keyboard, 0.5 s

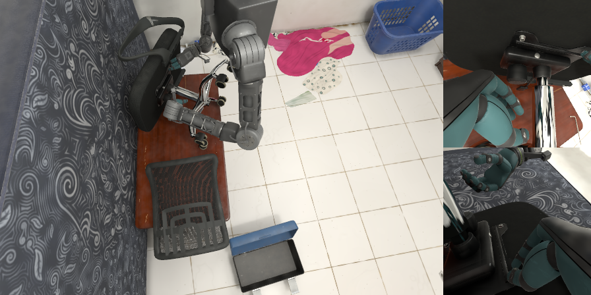R -259 1152 866, -85 52 -11, -24 -55 -80, 0, tips 15 37 124, 16 57 126, 6 45 65, -10 42 58. L -189 1173 676, 53 62 58, 82 -55 -17, 22, tips 15 -29 124, 21 -66 126, 4 -66 125, -12 -66 122. Base. Camera 1839, 1 94 34, 100 -1 0

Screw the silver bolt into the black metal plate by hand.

R> f1 w1 k28 q3 j11 thumb 0 -2 1 index 0 3 1 middle 0 0 1
